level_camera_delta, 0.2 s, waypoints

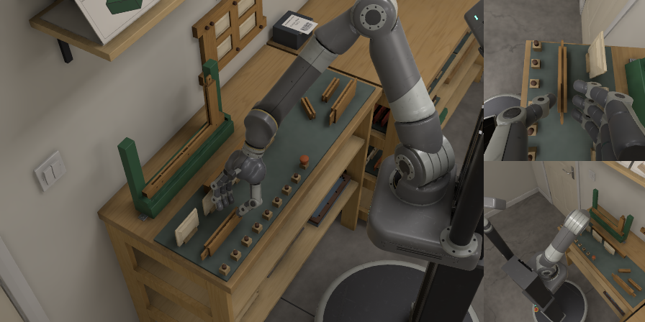R -92 1413 1090, -34 88 -33, -80 -9 60, 29, tips 0 -27 176, 30 25 178, 0 25 178, -30 25 178. Base. Camera 1505, -4 75 66, 100 5 0

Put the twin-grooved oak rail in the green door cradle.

R500507500500500500501t500500500i500499500m500500500r500500500 B500500500
